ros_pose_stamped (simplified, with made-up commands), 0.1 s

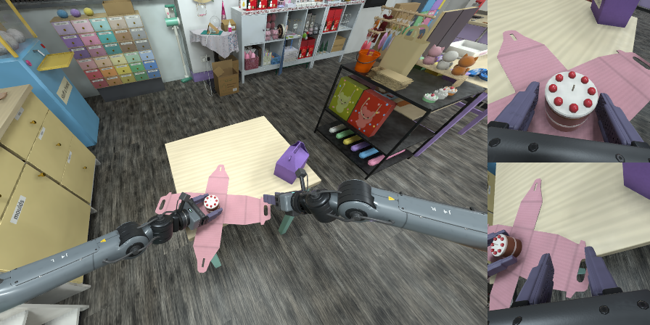R 535 -150 94, 56 44 -71, 26 -90 -35, 44. L 566 79 29, 54 -69 -47, -79 -62 0, 78. Base. Camera 236 -9 669, 64 -8 -77, -12 -99 0
right_pose: {position: {x: 0.5349, y: -0.1499, z: 0.0941}, orientation: {x: -0.922, y: -0.066, z: -0.316, w: 0.214}}
right_gripper: {position: 0.0438}
left_pose: {position: {x: 0.5664, y: 0.0790, z: 0.0287}, orientation: {x: 0.771, y: -0.377, z: 0.462, w: 0.223}}
left_gripper: {position: 0.0777}
base: {forward: 0.0000, left: 0.0000, turn_left: 0.000}

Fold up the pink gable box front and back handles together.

right_pose: {position: {x: 0.5349, y: -0.1499, z: 0.0942}, orientation: {x: -0.923, y: -0.061, z: -0.313, w: 0.213}}
left_pose: {position: {x: 0.5656, y: 0.0801, z: 0.0297}, orientation: {x: 0.771, y: -0.377, z: 0.462, w: 0.222}}
base: {forward: 0.0001, left: -0.0002, turn_left: 0.000}
